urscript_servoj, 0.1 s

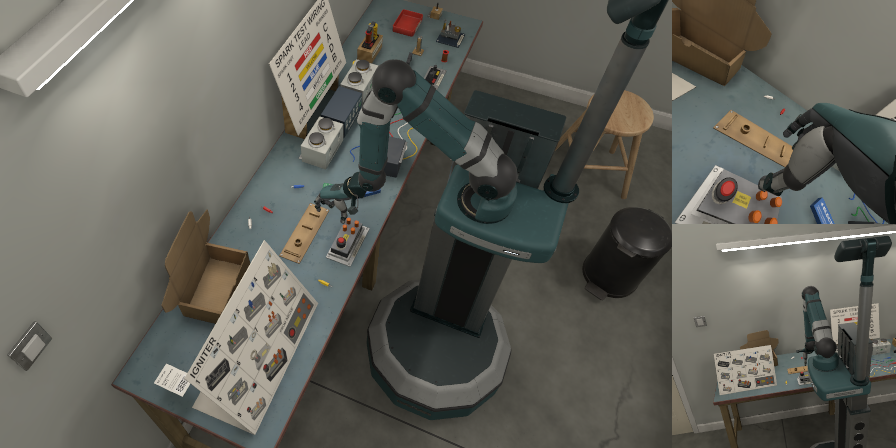R joints 88 46 134 -38 11, 94 -423 141, 12 -1 -99, -12 -99 0, 47, tips 15 4 124, 15 90 125, 7 44 74. Torso joints 791. Base. Camera 1058 29 1614, -52 -24 -82, -41 91 0
servoj([1.5406, 0.8100, 2.3395, -0.6599, 0.1934])
rq_move(129)
set_thumb([0.015, 0.004, 0.124])
set_index([0.015, 0.090, 0.125])
set_middle([0.007, 0.044, 0.074])
set_torso([0.791])
set_base([0.000, 0.000, 0.0000])

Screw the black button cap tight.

servoj([1.5736, 0.7771, 2.3040, -0.5920, 0.1916])
rq_move(128)
set_middle([0.007, 0.044, 0.073])
set_base([0.000, 0.000, -0.0001])
